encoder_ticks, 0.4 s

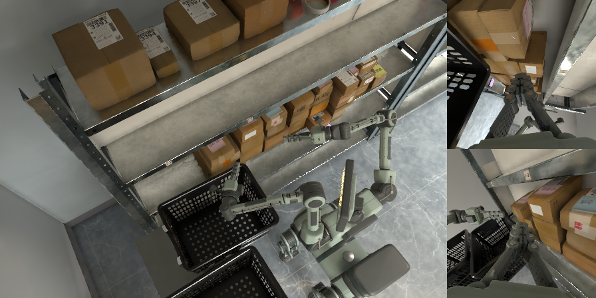R joints 118 34 -65 112 87 -52 75, 462 109 1289, 50 82 -26, 62 -56 -55, 0. L joints 166 -4 117 104 -96 -101 -9, 486 357 1235, 72 -63 -29, 35 -2 94, 0. Torso joints 289. Camera -77 695 2669, 41 -21 -89, -51 -86 -4
3395,2435,1308,3320,3043,1454,2902,0,3933,2002,3377,3234,952,895,1944,0,289

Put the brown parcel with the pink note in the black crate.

3499,2359,1168,3337,2759,1318,2995,0,3892,1975,3415,3235,1125,922,1891,0,288
